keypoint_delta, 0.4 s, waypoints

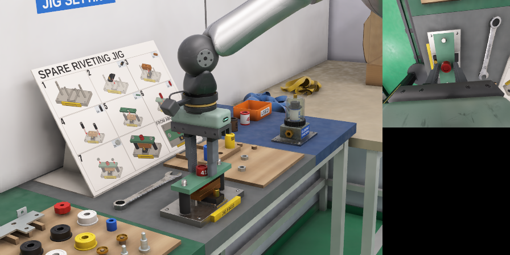R 5 411 1028, 0 100 0, -83 0 56, 35. Camera 495, -1 30 95, 100 4 0

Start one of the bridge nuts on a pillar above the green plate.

R500486499500500502500500502
